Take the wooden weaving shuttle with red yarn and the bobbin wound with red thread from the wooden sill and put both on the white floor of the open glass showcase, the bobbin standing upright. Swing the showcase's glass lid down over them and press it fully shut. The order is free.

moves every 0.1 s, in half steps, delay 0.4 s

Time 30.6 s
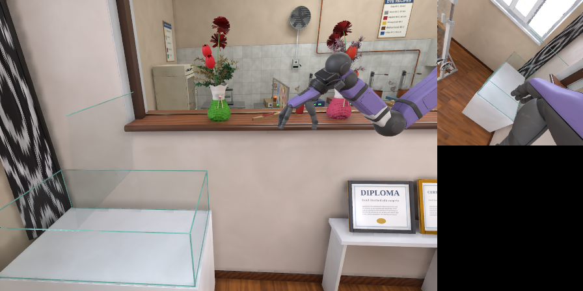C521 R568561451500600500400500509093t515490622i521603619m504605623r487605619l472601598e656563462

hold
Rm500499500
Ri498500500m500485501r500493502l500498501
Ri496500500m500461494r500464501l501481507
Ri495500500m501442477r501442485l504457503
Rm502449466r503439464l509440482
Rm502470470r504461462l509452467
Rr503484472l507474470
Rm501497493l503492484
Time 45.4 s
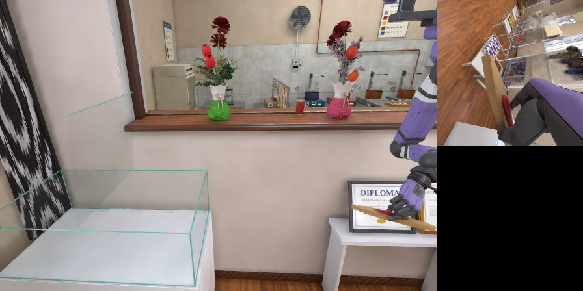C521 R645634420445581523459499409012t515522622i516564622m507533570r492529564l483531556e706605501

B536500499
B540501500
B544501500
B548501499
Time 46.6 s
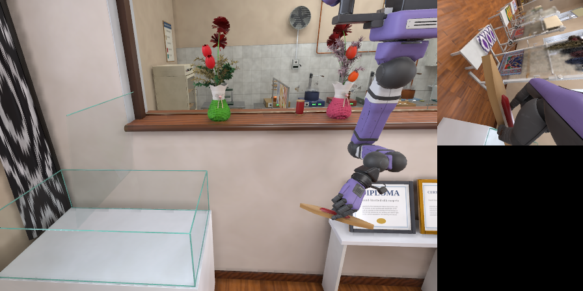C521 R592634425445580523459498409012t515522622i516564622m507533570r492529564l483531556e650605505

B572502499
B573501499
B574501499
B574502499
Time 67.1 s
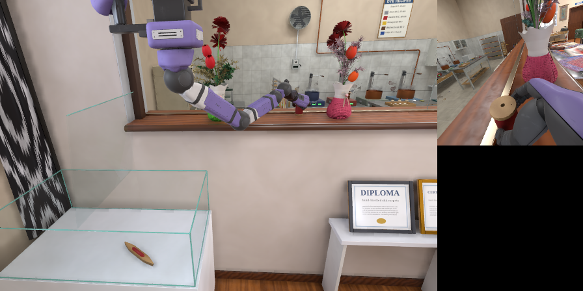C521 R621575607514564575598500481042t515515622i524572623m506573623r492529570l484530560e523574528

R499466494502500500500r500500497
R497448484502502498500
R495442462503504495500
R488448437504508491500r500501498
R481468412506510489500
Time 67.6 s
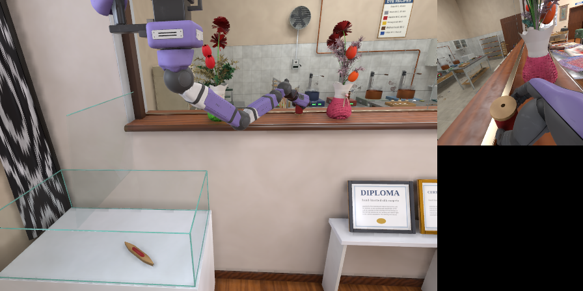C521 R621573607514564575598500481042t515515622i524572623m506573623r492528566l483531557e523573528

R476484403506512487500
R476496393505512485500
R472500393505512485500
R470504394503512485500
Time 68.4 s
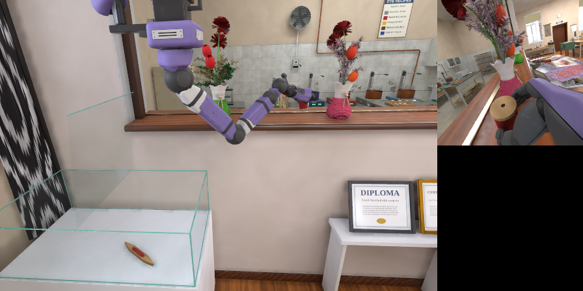C521 R614560573534555576594487468042t515515622i524572623m506573623r492529565l483531557e512592511

R441546424497510496500
R435554437498506498500
R431562446498504500500
R427568459496500503500
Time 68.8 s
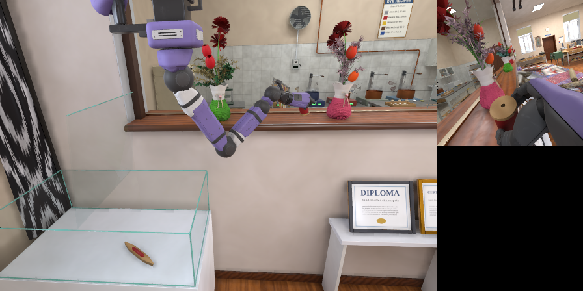C521 R606564551545552573589479459042t515515622i524572623m506573623r492529565l483531557e499602501

R424574474497498505500
R424574486497496507500t503519496r500500498
R422574496497492507500
R421572503495490507500
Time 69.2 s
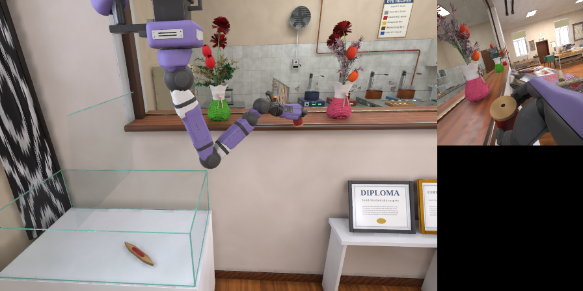C521 R591576538549553570587478456042t515515622i524572623m506573623r492529565l483531557e478610491

R418572509495488507500
R418570518494484509500
R418566518494482509500
R417562522494480509500
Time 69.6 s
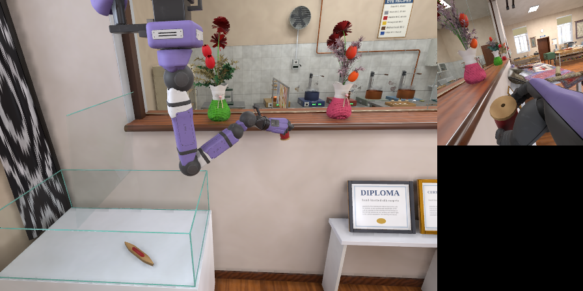C521 R574592535544557570590480460042t516515622i524572623m506573623r492529564l483531557e457612484

R415560526494478509500
R414556528494476509500
R412552529492474510500
R408546530492472512500
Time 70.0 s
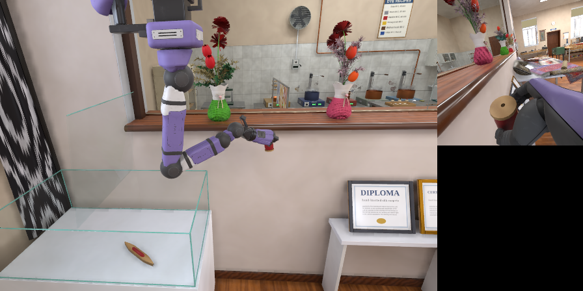C521 R556607538532562571595484472042t516515622i524572623m506573623r492529564l483531557e440609477

R408542530494470511500t501519496
R405536526494470511500
R401530525494470511500
R399524523494468511500
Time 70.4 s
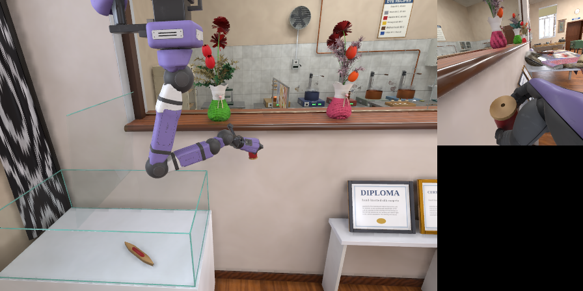C521 R536619544514568572599490490042t516515622i524572623m506573623r492529564l483531557e428605473

R398522521494468513500
R398520519494468513500
R397518515494468511500
R396516511494466509500
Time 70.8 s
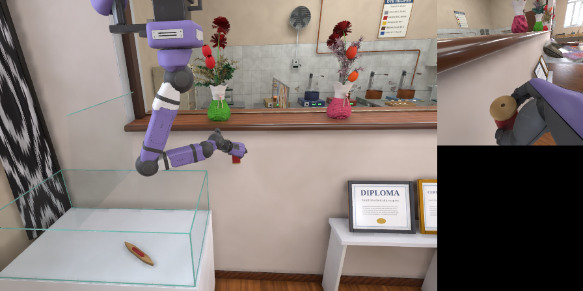C521 R514626549492572569599498513042t516515622i524572623m506573623r492529564l483531557e420601471

R398518509494464509500
R400518507494462509500
R401520504496462509500
R405520502497462507500
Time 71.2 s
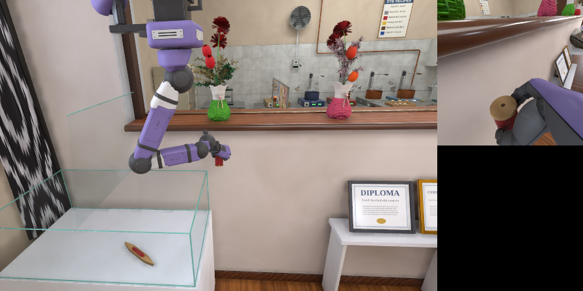C521 R491630552471573561593508536042t516515622i524572623m506573623r492529564l483531557e415598470

R406522497497462507500
R410522497500462508500
R411524494501462508500
R411528492503462507500
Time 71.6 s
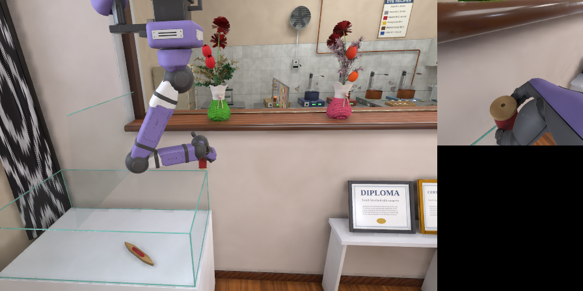C521 R468634553451573548579515559042t516515622i524572623m506573623r492529564l483531557e414597467

R410536488503462507500
R410542488503462507500
R412550484503464507500
R415558483506466509500t500518496i498490498m501492497
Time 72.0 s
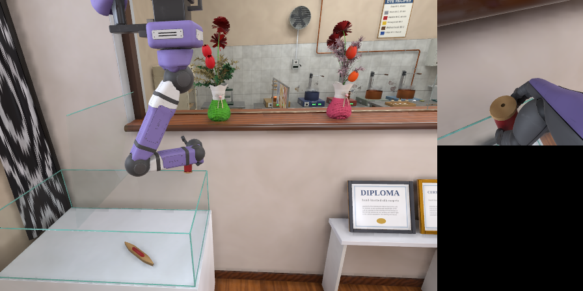C521 R448639551436570531559518579042t516515622i524572623m506573623r492529564l483531557e419597457

R417564483508468509500
R420568487510472508500
R424574486510474508500
R431574489510478508500
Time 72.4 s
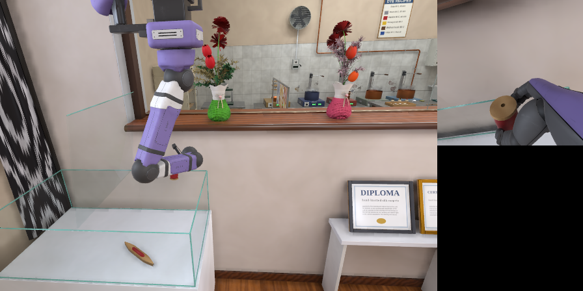C521 R428649547426566513533519593042t516515622i524572623m506573623r492529564l483531557e434598444

R435572492509482506500
R439572491509484502500
R442574493508486500500
R444576492508488499500
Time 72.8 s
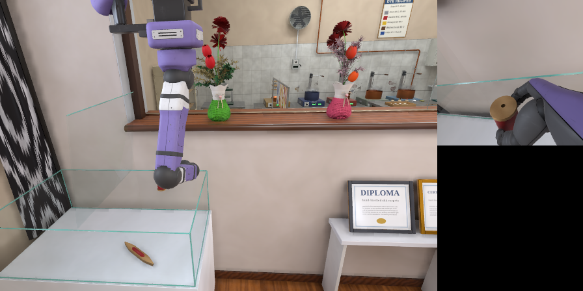C521 R411664543420560500511514598042t514515622i523572623m507573622r492529564l483531557e457602444

R446582492507490495500t503518496m499492498
R446588492509492492500
R454590492507494493500
R466586490507494495500
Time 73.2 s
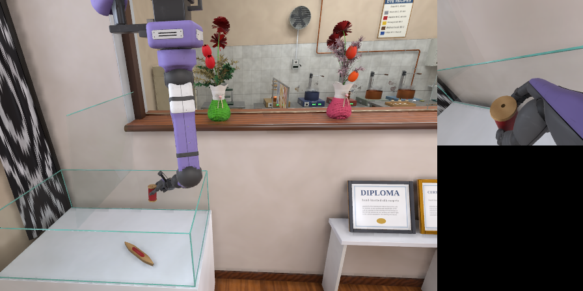C521 R398681540419558494498508600042t514515622i523572623m507573622r492529564l483531557e472607457

R480574494505496495500
R491560494
R499540496
R501522496500498498500
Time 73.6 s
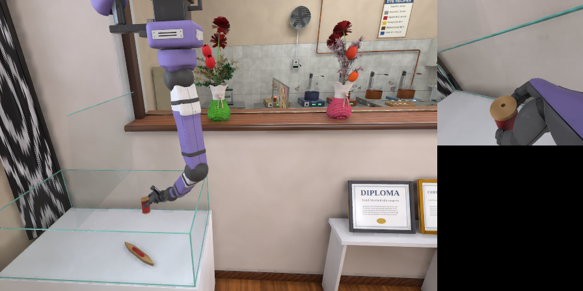C521 R387700538422562493493502600042t516515622i523572623m506573622r492529564l483531557e469611476

R502510500
hold
Rt500518496
hold
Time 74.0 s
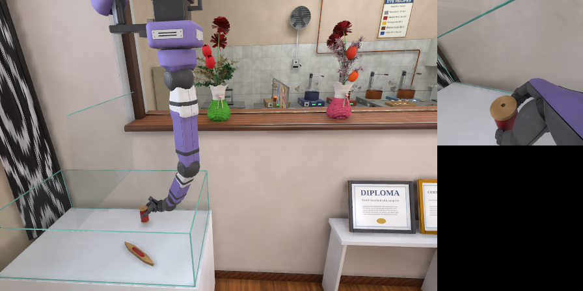C521 R385711537423563493491500600042t516515622i523572623m506573622r492529564l483531557e462612484

hold
R500504500
R500510500
R498510500
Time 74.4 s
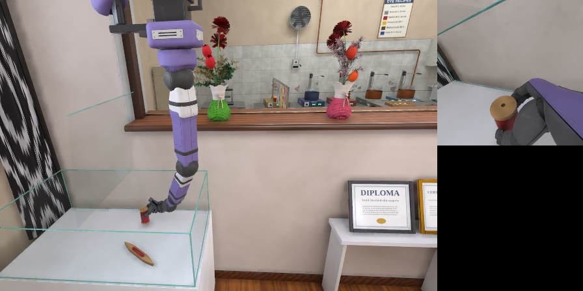C521 R386712537424564492490500600042t515515622i523572623m506573622r492529564l483531557e461612484

R500510500
R500512500
R500512500
R500510500
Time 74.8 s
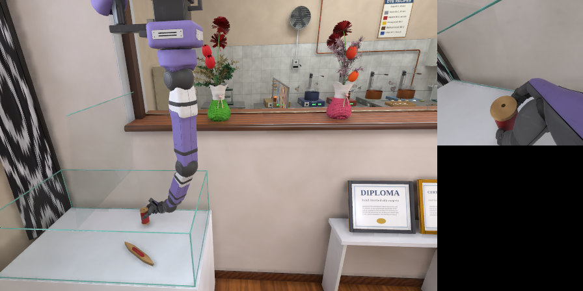C521 R385713537424564492490500600042t515515622i523572623m506573622r492529564l483531557e459612486

R500512500
R502498500
hold
hold
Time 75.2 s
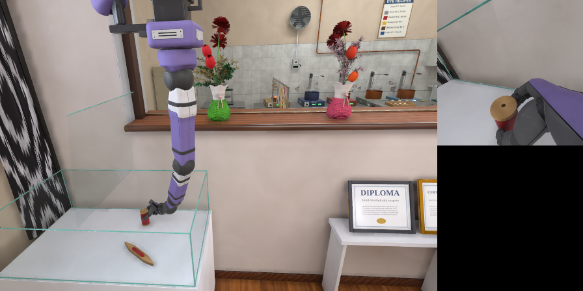C521 R385716537423564492490500600042t515515622i523572623m506573622r492529564l483531557e456612490

hold
hold
hold
Rt501513498i500493500m500494499
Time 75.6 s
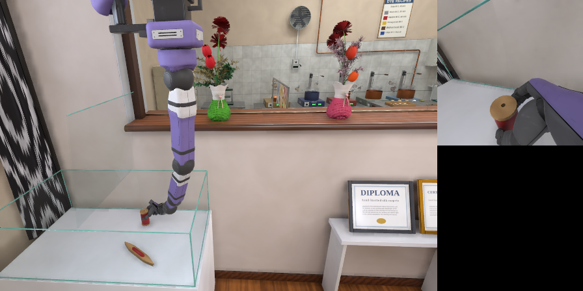C521 R386716537424564492490501600042t515516622i523572623m506573623r492529564l483531557e457612489

Rt500504500i500498500m500498500r500500499
Rt500499500i500501500m500501500r500500501
Rt500498500i500502500m500502500r499500500
Rt500497500i500503500m500503500r500500499
